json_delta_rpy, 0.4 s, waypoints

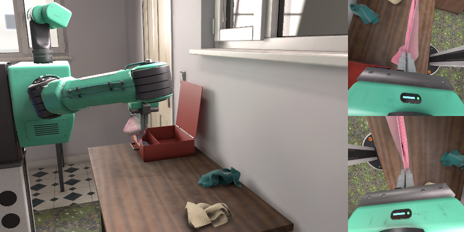R 416 -125 281, 0 20 -98, 100 0 0, 2. L 425 128 283, 0 -61 -79, -100 -1 0, 4. Base. Camera 130 -1332 618, 32 92 -23, 94 -33 -2

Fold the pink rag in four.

{"right": {"position": {"x": 0.2, "y": -1.0, "z": 0.0}, "rotation": {"roll": -0.1, "pitch": 0.0, "yaw": 0.0}, "grip": 0.00}, "left": {"position": {"x": 0.2, "y": 4.5, "z": 0.1}, "rotation": {"roll": -0.3, "pitch": -0.1, "yaw": 0.0}, "grip": 0.05}, "base": {"forward": -0.2, "left": 0.2, "turn_left": 0.0}}
